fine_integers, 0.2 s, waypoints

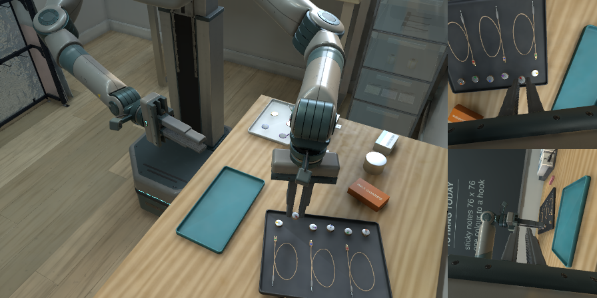R 577 467 146, 17 99 0, 0 0 -100, 15. L 576 716 45, 0 0 -100, 38 -93 0, 16. Camera 1120 831 721, -65 -36 -67, -48 88 0
57718,46740,14573,-15687,1349,-1339,1530,57558,71576,4539,-30796,-6070,-16,1561

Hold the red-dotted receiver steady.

57707,46695,14591,-15689,1353,-1340,1530,57881,69146,8846,-31399,-199,12,0
